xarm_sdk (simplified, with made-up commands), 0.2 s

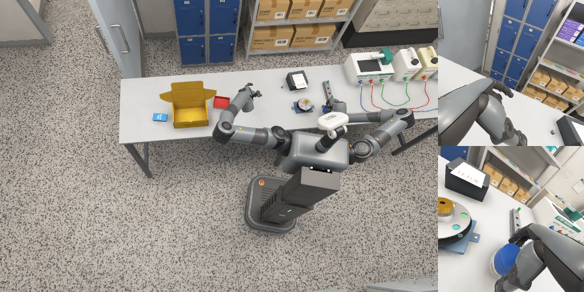R 537 -174 950, -2 0 -100, 99 -15 -2, 78, tips 17 -1 123, 28 94 125, 6 94 125, -13 40 66. L 490 345 1099, 55 -59 -59, -67 -74 11, 53, tips 17 1 123, 28 -93 125, 6 -44 75, -13 -40 67. Base. Camera -555 451 2639, 38 3 -93, 17 -98 3
right.set_servo_cartesian([537.4, -174.0, 950.3, -179.0, -0.1, 81.3])
right.set_gripper_position(695)
right.move_thumb(16.8, -0.8, 123.5)
right.move_index(27.9, 94.0, 124.8)
right.move_middle(5.6, 94.3, 124.7)
right.move_ring(-13.1, 40.4, 66.0)
left.set_servo_cartesian([490.2, 345.2, 1098.6, 169.5, -52.9, -33.9])
left.set_gripper_position(469)
left.move_thumb(16.6, 1.1, 123.4)
left.move_index(27.8, -93.0, 124.9)
left.move_middle(5.6, -43.7, 75.0)
left.move_ring(-13.1, -40.3, 67.0)
base.move(0.0, 0.0, 0.0)

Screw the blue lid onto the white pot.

right.set_servo_cartesian([537.2, -175.3, 950.4, -179.7, -0.5, 107.5])
right.set_gripper_position(704)
right.move_thumb(16.8, -1.9, 123.3)
right.move_index(27.5, 94.7, 124.8)
right.move_middle(5.6, 95.2, 124.6)
right.move_ring(-13.3, 40.2, 66.9)
left.set_servo_cartesian([489.8, 344.2, 1099.2, 169.7, -52.9, -34.0])
left.set_gripper_position(468)
left.move_thumb(16.5, 0.9, 123.5)
left.move_index(27.8, -93.2, 124.9)
left.move_middle(5.6, -43.8, 74.4)
left.move_ring(-13.0, -40.6, 67.4)
